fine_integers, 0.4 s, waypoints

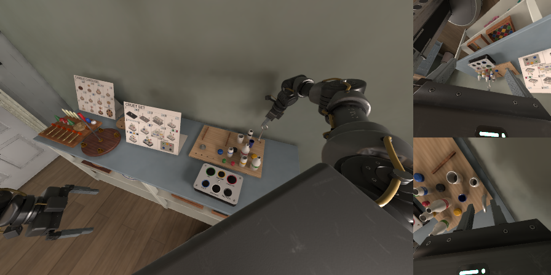R 530 -663 203, 21 9 -97, 37 -93 0, 36. L 389 249 319, -7 -57 -82, 99 -13 0, 110. Base. Camera 120 -35 815, 58 -29 -76, -45 -89 0
53039,-66282,20320,-30224,-5752,-3479,3639,38902,24916,31927,20035,17569,-6309,11000,0,0,0

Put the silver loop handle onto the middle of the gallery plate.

53063,-66673,14972,-30362,-4309,-4572,3639,38881,24928,31934,20046,17551,-6319,11000,-1,0,-5
